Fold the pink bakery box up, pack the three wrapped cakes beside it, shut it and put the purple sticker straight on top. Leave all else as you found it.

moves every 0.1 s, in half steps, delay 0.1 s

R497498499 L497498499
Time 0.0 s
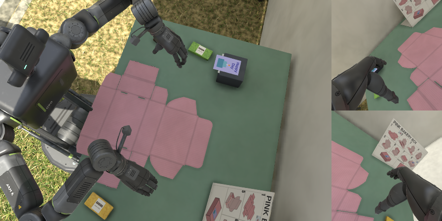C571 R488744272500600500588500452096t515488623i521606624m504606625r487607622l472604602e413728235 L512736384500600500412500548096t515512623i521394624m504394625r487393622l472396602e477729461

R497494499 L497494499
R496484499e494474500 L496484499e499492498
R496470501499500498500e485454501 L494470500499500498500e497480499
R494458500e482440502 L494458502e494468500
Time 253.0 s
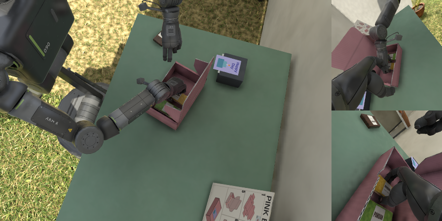C571 R522784366519598488554500584045t516515625i524576625m506575625r490542559l479541553e443724302 L512747399500600500493500600058t514490624i524417625m507417625r490460566l479461559e477684490

hold
hold
Rt500503499i500499500m500499499
Rt500499500i500501500m500499500
Rm500501500
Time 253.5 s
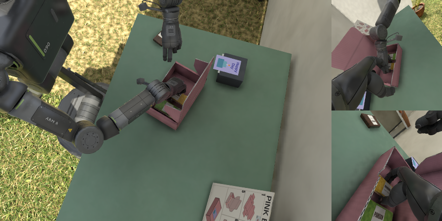C571 R522784366519598488554500584046t516515625i524576625m506576625r490542559l479541553e443724302 L512747399500600500493500600058t514490624i524417625m507417625r490460566l479461559e477684490

Rt500498500i500502500m500502500
Rt500498500i500502500m500503500
Rt500497500i500503500m500503500
Rt500495500i500506500m500507500r500500502l500500502
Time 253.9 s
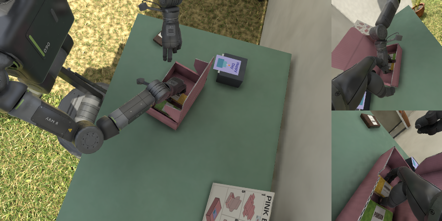C571 R522784366519598488554500584051t516512625i524578625m506578625r490542559l479541553e443724302 L512747399500600500493500600058t514490624i524417625m507417625r490460566l479461559e477684490

Rt499497500r500499505l500500503
Ri500504501m500504500
Rr500499504l501498503
Rl500498503
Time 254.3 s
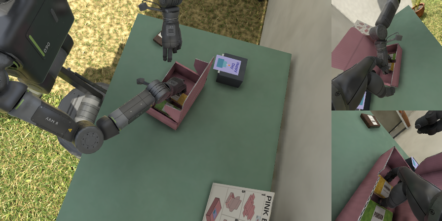C571 R523784366519598488554500584060t515509625i524584625m506584625r490541563l478541556e443724302 L512747399500600500493500600058t514490624i524417625m507417625r490460566l479461559e477684490

Rr500500502
R500496500492498497500
R502494498479498497500
R506490499471498496500l501500501
R508490499467498495500
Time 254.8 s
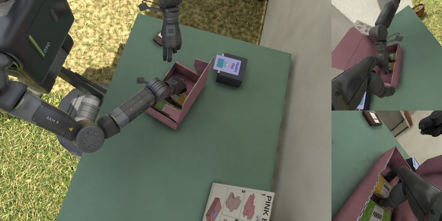C571 R523784366520596482553505585061t515509625i524584626m506584625r490541566l478539559e444724303 L512747399500600500493500600058t514490624i524417625m507417625r490460566l479461559e477684490

R508492497469496494500
R507490495471496494500
R501492490477498497500
R490496485e505492493
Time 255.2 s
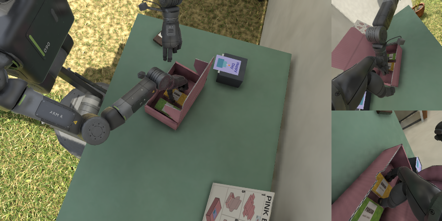C571 R525782364524589461552523583060t515509625i524584626m506584625r490541566l479539560e448721308 L512747399500600500493500600058t514490624i524417625m507417625r490460566l479461559e477684490

R485498478
R484498474
R488496484
R495492495
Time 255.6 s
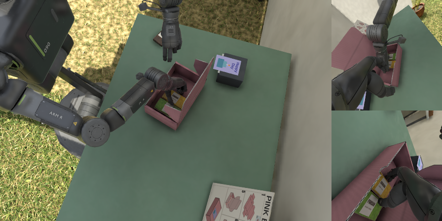C571 R523781360525587457551526582061t515509625i524584626m506584625r490541566l479539560e448720305 L512747399500600500493500600058t514490624i524417625m507417625r490460566l479461559e477685490

R498492502
hold
hold
hold
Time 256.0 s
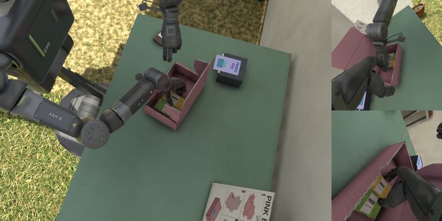C571 R523781360525587457551526582061t515509625i524584626m506584625r490541566l479539560e448720304 L512747399500600500493500600058t514490624i524417625m507417625r490460566l479461559e477684490

R498490498 L494514531501484494500t501503500i500497500m500497500
R498480500 L493530564502470488500t501506500i500494500m500494500
R498470500 L489534578502466486500
R496460501 L489534576502466488500
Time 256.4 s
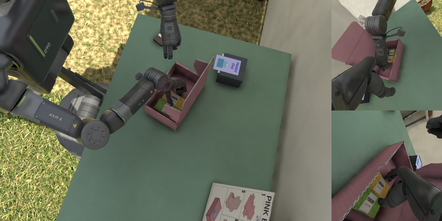C571 R523779360525587457551526582061t515509625i524584626m506584625r490541566l479539560e448719303 L511750405504600501482500598063t515492625i524414625m507414625r490460566l479461559e471683495

R493430493506506503500 L490536574504464487500
R484406486515512508500 L490536574506464487500
R451424470518516510500 L490534572506466487500
R417452453518516510500 L490534574508466487500
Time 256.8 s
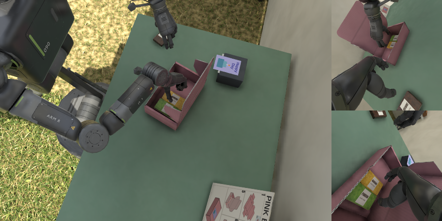C571 R521765359521590461554523581061t515509625i524584626m506584625r490541566l479539560e449715299 L510758422513599506457500590069t515495624i524411625m507411625r490460566l479461559e459680504

R395470444518516510500 L492536574510464486500
R391474441519516507500e425508414 L493538568510464488500
R400476435519518507500 L495544547509464489500
R411478428517516508500 L497546523509466489500
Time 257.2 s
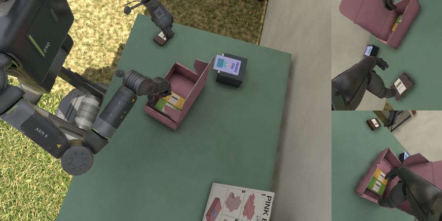C571 R501757349512595471562516577061t515509625i524584626m506584625r490541566l479539560e436717281 L508767438518597516435499576069t515495624i524411625m507411625r490460566l479461559e452678508

R425478416519516507500 L501530506507480493500
R442476403519516507500 L502508500504492497500
R456476389521516507500
R467476381521516505500
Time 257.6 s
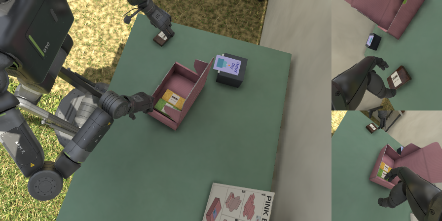C571 R485752332505599484570508570061t515509625i524584626m506584625r490541566l479539560e416714264 L508773442520595523424500565069t515495624i524411625m507411625r490460566l479461559e454682506

R473474377519516503500
R476476386517514504500
R486484427512510502500
R497494476
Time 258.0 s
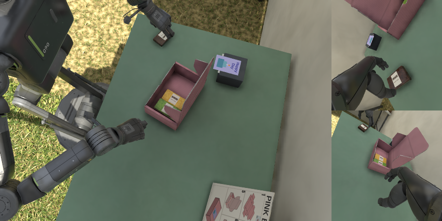C571 R478747308501600498578501563061t515509625i524584626m506584625r490541566l479539560e395701251 L508773442520595523424500565069t515495624i524411625m507411625r490460566l479461559e454682506

hold
hold
hold
hold
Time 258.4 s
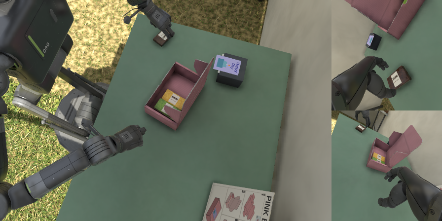C571 R478746305501600500579499561061t515509625i524584626m506584625r490541566l479539560e392699250 L508773442520595524424500565069t515495624i524411625m507411625r490460566l479461559e454682506

L500498498
R500502500 L500498498
L500498498
hold
hold
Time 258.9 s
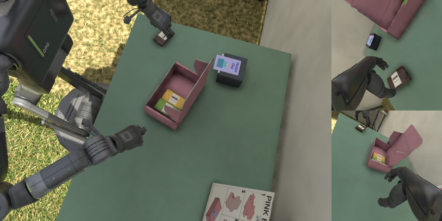C571 R478747305501600500579500561061t515509625i524584626m506584625r490541566l479539560e392700250 L508773442520595524424500565069t515495624i524411625m507411625r490460566l479461559e454682506

L500518502500502500500
L501536504
L501544504e516518488
L502540500e516518488
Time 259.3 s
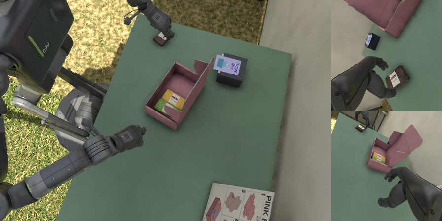C571 R478747305501600500579500561061t515509625i524584626m506584625r490541566l479539560e392700250 L508777442520595523424500565069t515495624i524411625m507411625r490460566l479461559e455684506

L502532500
L498526500
L500516500
L500508498
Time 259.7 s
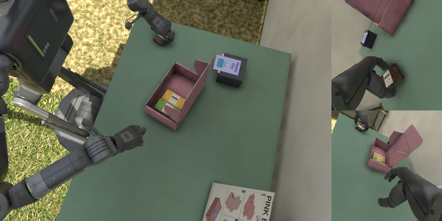C571 R478747305501600500579500561061t515509625i524584626m506584625r490541566l479539560e392699250 L509784443520595523424500565069t515495624i524411625m507411625r490460566l479461559e458688503

hold
L500500500
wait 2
Lt500495500i500505500m500505500
hold
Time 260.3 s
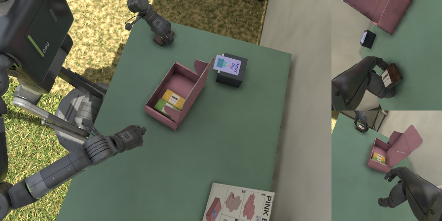C571 R478747305501600500579500561061t515509625i524584626m506584625r490541566l479539560e392699250 L509785442520595523424500566069t515495624i523411625m507411625r490460566l479461559e458688503

Lt500495500m500505500
Lt500496500i501505500m500505500
Lt500496500i501505500m500505500
Lt499496500i500505500m500505500
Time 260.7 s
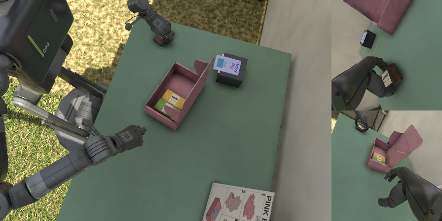C571 R478747305501600500579500561061t515509625i524584626m506584625r490541566l479539560e392699250 L509785442520595523424500566058t516489625i524416625m507418625r490460566l479461559e458688503

Lt499501500i500505500m499500500
Li500505500
Lt500501500i500505500m500499500
Li500501500
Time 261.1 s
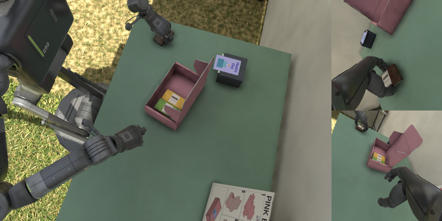C571 R478747305501600500579500561061t515509625i524584626m506584625r490541566l479539560e392699250 L509785442520595523424500566057t515490625i524419625m506418625r490460566l479461559e458688503

Lt500495500i500501500m500502500
Lt500493500i500502500m500503500r500500497l500499498
hold
Li500504500m500503500r500500497l501500497
Lm500504499r500500497l500500498
Lt500495499l500500498
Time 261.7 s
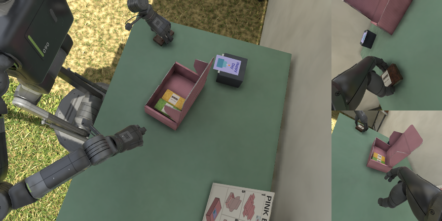C571 R478747305501600500579500561061t515509625i524584626m506584625r490541566l479539560e392699250 L509785442520595523424500566053t515488625i523420625m506420626r491460563l479461557e458688503

Lr499499498l500499498
hold
L500498500
L500492502t500495500i500504500m500504500r500499498l500500499
L500474502i500505500
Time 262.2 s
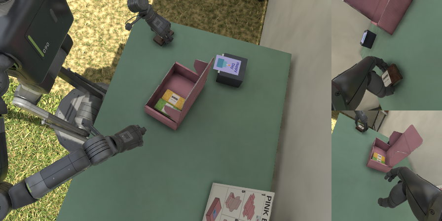C571 R478747305501600500579500561061t515509625i524584626m506584625r490541566l479539560e392699250 L509785442520595523424500566052t515487624i523420625m506420625r490459560l479460554e458688503

L500452500
L500452498
L500472498
hold
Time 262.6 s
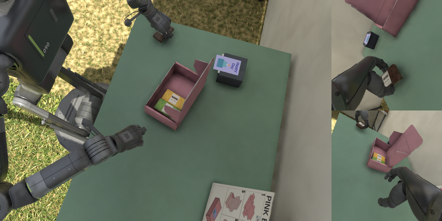C571 R478747305501600500579500561061t515509625i524584626m506584625r490541566l479539560e392699250 L509778443520595523424500565050t515487624i524422626m506422626r490458559l478460554e456684505

hold
Lt500493499i500504499m500503499
hold
L500492498500504500500
L497460490500516502500
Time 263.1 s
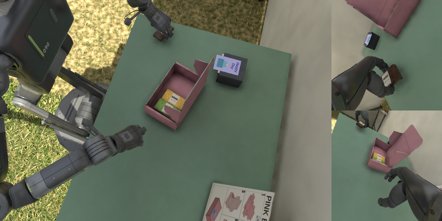C571 R478747305501600500579500561061t515509625i524584626m506584625r490541566l479539560e392699250 L509777443520595523424500566048t515486624i524423625m506423625r490458559l478460554e456684505

L493426481502530502500
L489416467502536502500
L488420455503538504500
L486430441503540504500
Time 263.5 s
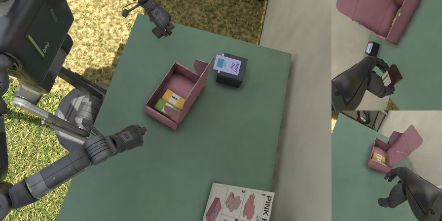C571 R478747305501600500579500561061t515509625i524584626m506584625r490541566l479539560e392699250 L507765439523595520438498578047t515486624i524423625m506423625r490458559l478460554e452677508

L486440429504540501500
L489452423504538501500
L494458418504538501500
L504468417502538502500
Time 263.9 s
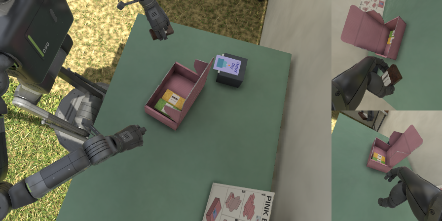C571 R478747305501600500579500561061t515509625i524584626m506584625r490541566l479539560e392699250 L505752425527595516462495592047t515485624i524424625m506423625r490458559l478460554e455677507

L513478417502538502500
L522488416504538501500e573522447
L528496413504538499500e578518437
L533502417502538500500
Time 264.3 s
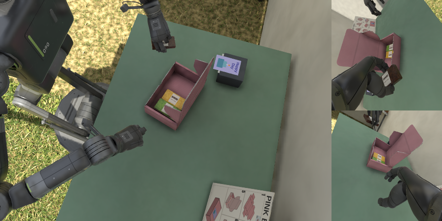C571 R478747305501600500579500561061t515509625i524584626m506584625r490541566l479539560e392699250 L507747406529595510490492599047t515485624i524424625m506423625r490458559l478460554e469683497

L534508425502536500500
L537516432504538499500
L540524442504538499500
L544530451502538498500
